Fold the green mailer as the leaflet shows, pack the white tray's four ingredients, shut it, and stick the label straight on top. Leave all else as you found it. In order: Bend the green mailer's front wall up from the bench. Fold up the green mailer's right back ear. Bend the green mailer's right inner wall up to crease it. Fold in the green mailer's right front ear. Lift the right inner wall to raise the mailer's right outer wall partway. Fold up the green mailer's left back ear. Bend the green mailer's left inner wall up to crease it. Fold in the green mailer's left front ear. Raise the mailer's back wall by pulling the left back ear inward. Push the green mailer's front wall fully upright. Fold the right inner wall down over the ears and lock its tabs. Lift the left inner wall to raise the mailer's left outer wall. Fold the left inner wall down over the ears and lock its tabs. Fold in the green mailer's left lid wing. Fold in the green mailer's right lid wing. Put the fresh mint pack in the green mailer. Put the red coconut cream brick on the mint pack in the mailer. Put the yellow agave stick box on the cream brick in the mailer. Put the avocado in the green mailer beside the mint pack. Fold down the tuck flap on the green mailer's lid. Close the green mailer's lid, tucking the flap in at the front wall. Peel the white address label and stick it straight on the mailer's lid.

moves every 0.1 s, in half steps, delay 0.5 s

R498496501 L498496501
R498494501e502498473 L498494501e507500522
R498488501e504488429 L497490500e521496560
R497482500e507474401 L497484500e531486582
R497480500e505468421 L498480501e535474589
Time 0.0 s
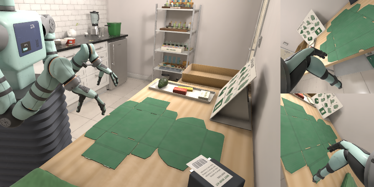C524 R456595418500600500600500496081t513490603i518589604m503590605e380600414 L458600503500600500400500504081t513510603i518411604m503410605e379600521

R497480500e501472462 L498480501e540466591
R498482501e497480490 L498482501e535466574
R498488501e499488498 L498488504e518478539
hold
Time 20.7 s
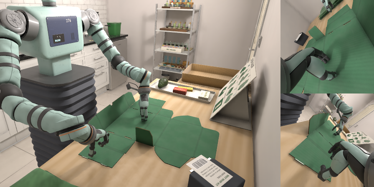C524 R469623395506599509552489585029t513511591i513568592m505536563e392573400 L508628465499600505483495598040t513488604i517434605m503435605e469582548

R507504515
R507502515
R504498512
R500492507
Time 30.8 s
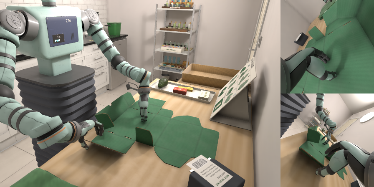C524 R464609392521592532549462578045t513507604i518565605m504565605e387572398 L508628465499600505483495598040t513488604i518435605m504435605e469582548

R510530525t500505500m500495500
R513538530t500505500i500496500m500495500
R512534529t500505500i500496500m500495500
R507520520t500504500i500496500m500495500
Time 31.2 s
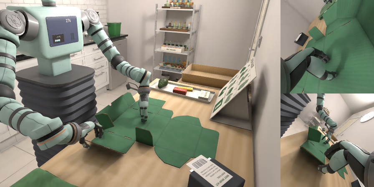C524 R464610392521593531550463578037t513513604i518562605m504563605e387572398 L508628465499600505483495598040t513488604i518435605m504434605e469582548

Rt500504500i500496500m500495500
R501496504t500505500i500496500m500495500
R502494503t499505500i500496500m500495500
R502494503t499505500i500496500m500495500
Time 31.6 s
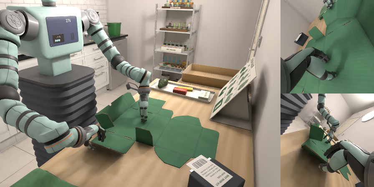C524 R467618398520593531550463578026t513518605i517556605m504557605e389576402 L508628465499600505483495598040t513488604i518435605m504434605e469582548

R501496504t500505500i500496500m500495500
R501496504t500505500i500496500m500495500 Lm499498501
R502496506t500505500i500495500m500495500
Rt500505500i500495500m500496500
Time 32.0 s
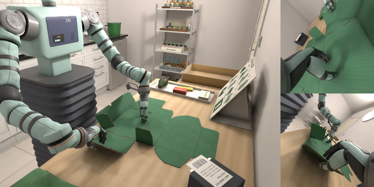C524 R467618399520593531550463578015t513524605i517551605m504551605e389576403 L508628465499600505483495598040t513488604i518435605m504434605e469582548

R504492505498500501500t500501500i500495500m500499500
R507476512494500505500t501513495i500493497m500496497
R510460523486500508500t503526488i499486492m500491494
R518440539480500513500t505534480i498481487m501488492 Li500498501
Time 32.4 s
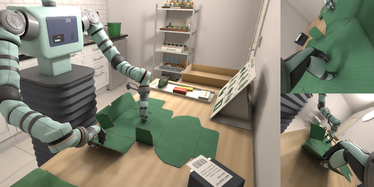C524 R467618399520593531550463578005t513529605i517547605m504545605e389576403 L508628465499600505483495598040t513488604i518435605m503434605e469582548

R526426553477500515500t505532482i498482489
R530430565475500517500m502487493
R533440573475502517500m503486493 Li501498500m500498501
R537452580475500517500e553478500
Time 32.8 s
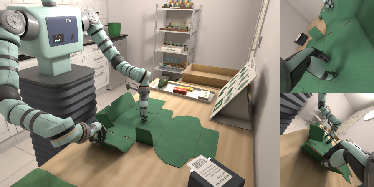C524 R468614401517595526551469580000t512532604i517542604m503544605e387576402 L508628465499600505483495598040t513488604i517435605m503434605e469582548

R537464585475500517500e566478510
R539478586475500517500e572478518
R537490585477500515500i498481489m502485491
R535502579481500512500
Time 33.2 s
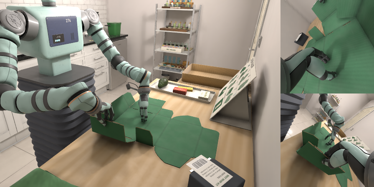C524 R474600414505600507554491584000t512534603i518542604m504544605e391571398 L508627465499600505483495598040t513488604i518435606m503434605e469582548

R530508568486500508500t506528484i498480488
R518506539492500503500 Li500498500
R502502503500500500500 Li499499501
R480494457511500494500
